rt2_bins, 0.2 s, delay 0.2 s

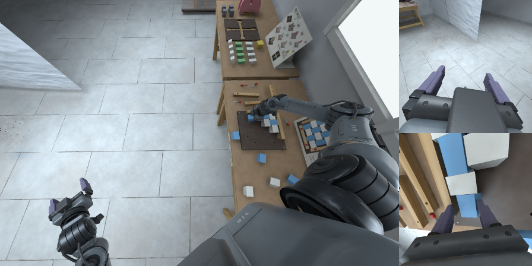R 353 -625 61, 22 -15 -97, -79 56 -26, 55. L 484 391 356, 86 25 -44, 20 -97 -17, 94. Base. Head -36 69. Camera 205 -33 925, 29 -21 -93, -59 -81 0

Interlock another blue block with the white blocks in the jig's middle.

0 125 128 139 128 128 132 84 128 128 128 128 128 128 0 128 128 128 128 128
